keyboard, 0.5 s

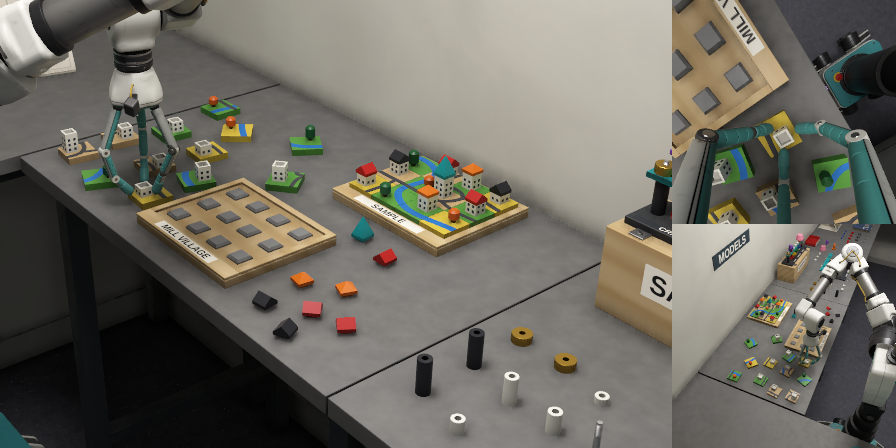R -303 802 1586, 0 100 0, -91 0 42, 34, tips 0 -23 200, 20 12 200, -20 12 200. Base. Camera 833, 1 48 88, 100 -1 0

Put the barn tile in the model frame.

> x10 thumb 0 6 0 index -4 -2 0 middle 4 -2 0
